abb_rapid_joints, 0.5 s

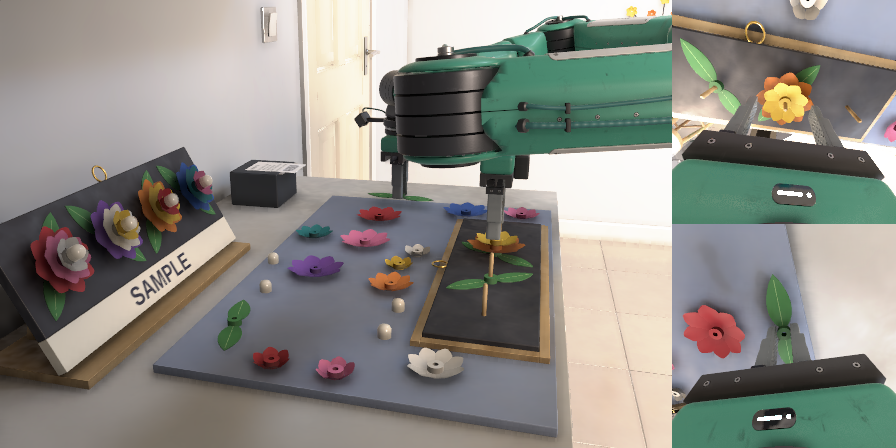R joints 86 50 -98 88 -92 79 -135, 645 -338 41, 0 1 -100, -12 -99 -1, 18. L joints 86 11 -95 109 85 -86 98, 435 -59 81, -1 1 -100, -1 -100 -1, 71. Torso joints 586. Base. Camera 390 943 418, 28 -90 -33, -96 -29 -2
T_ROB_R: MoveAbsJ [85.9,50.1,-97.6,87.5,-92.1,78.7,-135.4], vmax, fine, tool0;
T_ROB_R: g_MoveTo 18.1;
T_ROB_L: MoveAbsJ [86.1,11.4,-94.6,109.3,84.8,-86.5,97.9], vmax, fine, tool0;
T_ROB_L: g_MoveTo 71.4;
Set_torso [585.8];
Set_base [0.0,0.0,0.0];

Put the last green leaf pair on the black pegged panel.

T_ROB_R: MoveAbsJ [92.1,52.1,-94.3,93.2,-88.6,86.9,-139.3], vmax, fine, tool0;
T_ROB_R: g_MoveTo 14.1;
T_ROB_L: MoveAbsJ [87.7,21.2,-92.9,105.5,87.2,-87.4,69.8], vmax, fine, tool0;
T_ROB_L: g_MoveTo 26.3;
Set_base [-0.1,-0.1,0.0];
